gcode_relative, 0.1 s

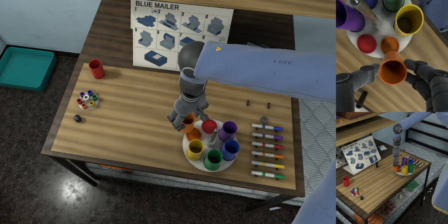R 670 -270 931, 2 0 -100, -51 86 -1, 46, tips 0 -34 176, 15 33 178, -15 34 178. Base. Camera 268 -207 1797, 44 1 -90, 0 -100 -1

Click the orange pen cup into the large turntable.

G91 G1 X-6.2 Y-7.0 Z-6.0 A0.0 B0.0 C0.0 S31.0
